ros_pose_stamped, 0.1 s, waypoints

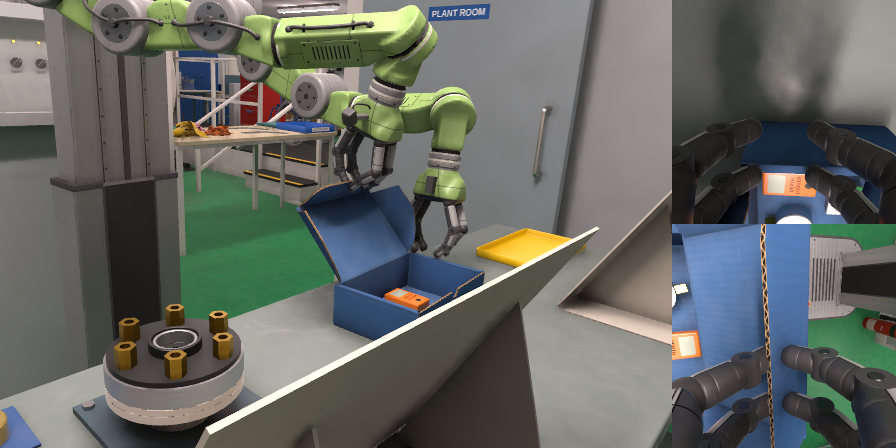R 569 58 1091, -33 0 -95, -95 -1 33, 0, tips 19 -10 145, 18 6 143, -18 6 143, -18 -9 146. L 663 184 963, 1 -15 -99, 100 3 1, 30, tips 18 23 146, 18 -23 147, -18 -23 146, -18 24 147. Base. Camera 1106 -683 1269, -59 76 -27, 78 62 5
right_pose: {position: {x: 0.5687, y: 0.0575, z: 1.0908}, orientation: {x: 0.702, y: -0.693, z: -0.116, w: 0.118}}
right_gripper: {position: 0.0000}
right_thumb: {thumb_x: 0.0186, thumb_y: -0.0096, thumb_z: 0.1451}
right_index: {index_x: 0.0184, index_y: 0.0062, index_z: 0.1432}
right_middle: {middle_x: -0.0184, middle_y: 0.0060, middle_z: 0.1431}
right_ring: {ring_x: -0.0184, ring_y: -0.0092, ring_z: 0.1456}
left_pose: {position: {x: 0.6633, y: 0.1838, z: 0.9628}, orientation: {x: 0.694, y: 0.716, z: -0.049, w: 0.057}}
left_gripper: {position: 0.0299}
left_thumb: {thumb_x: 0.0184, thumb_y: 0.0229, thumb_z: 0.1463}
left_index: {index_x: 0.0184, index_y: -0.0230, index_z: 0.1469}
left_middle: {middle_x: -0.0184, middle_y: -0.0233, middle_z: 0.1465}
left_ring: {ring_x: -0.0184, ring_y: 0.0239, ring_z: 0.1469}
base: {forward: 0.0000, left: 0.0000, turn_left: 0.000}

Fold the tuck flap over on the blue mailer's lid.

right_pose: {position: {x: 0.5732, y: 0.0576, z: 1.0793}, orientation: {x: 0.703, y: -0.693, z: -0.108, w: 0.116}}
right_thumb: {thumb_x: 0.0186, thumb_y: -0.0018, thumb_z: 0.1419}
right_index: {index_x: 0.0184, index_y: -0.0020, index_z: 0.1412}
right_middle: {middle_x: -0.0184, middle_y: -0.0022, middle_z: 0.1410}
right_ring: {ring_x: -0.0184, ring_y: 0.0054, ring_z: 0.1382}
left_pose: {position: {x: 0.6584, y: 0.1824, z: 0.9451}, orientation: {x: 0.694, y: 0.717, z: -0.048, w: 0.048}}
left_gripper: {position: 0.0296}
left_thumb: {thumb_x: 0.0184, thumb_y: 0.0221, thumb_z: 0.1464}
left_index: {index_x: 0.0184, index_y: -0.0233, index_z: 0.1468}
left_middle: {middle_x: -0.0184, middle_y: -0.0473, middle_z: 0.1505}
left_ring: {ring_x: -0.0184, ring_y: 0.0288, ring_z: 0.1487}
base: {forward: 0.0001, left: 0.0002, turn_left: 0.000}
